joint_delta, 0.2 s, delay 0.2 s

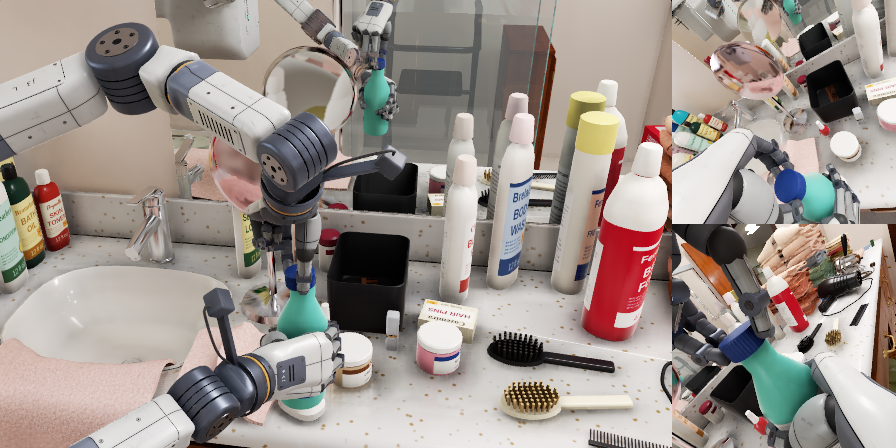R joints 51 -9 -71 54 -112 13 -127, 478 291 156, -20 91 -37, 98 22 0, 33, tips 17 25 122, 20 83 127, 5 63 125, -13 75 121, -28 81 109. L joints 113 32 -118 74 95 -110 145, 482 268 264, 1 -6 -100, 37 -93 5, 30, tips 16 -23 124, 24 -68 125, 6 -67 125, -10 -43 56, -22 -41 51. Torso joints 628. Camera 634 -405 716, -13 86 -49, 99 15 0

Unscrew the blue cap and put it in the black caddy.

R500500503503491504506486t502530491i501492500m500486494r500499500l501495500 L527512491495482493453485t500482495i498511498m500508497r500500500l501501501
